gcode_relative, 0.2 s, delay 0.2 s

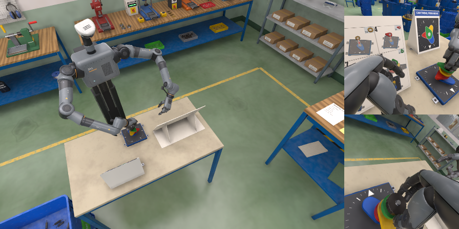R 465 5 127, 0 0 -100, -36 93 0, 39, tips 12 18 123, 26 77 125, 6 70 124, -14 43 56. L 490 269 171, -36 -57 -74, -90 41 12, 43, tips 17 -6 123, 27 -87 125, 6 -43 75, -13 -40 67. Base. Camera 1440 -241 1415, -53 35 -77, 59 81 -4

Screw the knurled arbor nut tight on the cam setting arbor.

T1 G91 G1 X0.0 Y-0.4 Z19.3 A0.1 B0.0 C-1.4 S65.3
T1 M100 (thumb) 3.5 -10.9 0.0
T1 M100 (index) 1.1 10.4 0.0
T1 M100 (middle) 0.0 17.2 0.3
T1 M100 (ring) 0.0 -1.0 4.0
T2 G91 G1 X0.0 Y0.0 Z0.0 A0.0 B0.0 C0.0 S42.3
